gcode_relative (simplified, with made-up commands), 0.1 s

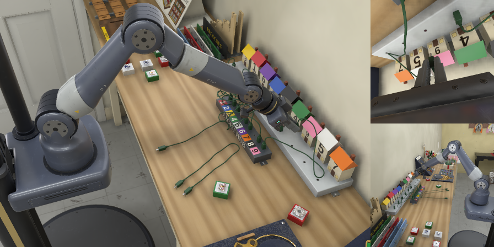R 723 -179 970, 68 -19 -71, 26 96 0, 11. Base. Camera 117 -913 1848, 24 68 -70, 94 -33 0

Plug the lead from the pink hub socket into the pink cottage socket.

G91 G1 X-0.3 Y-0.1 Z-6.3 A0.0 B0.0 C0.0 S0.0
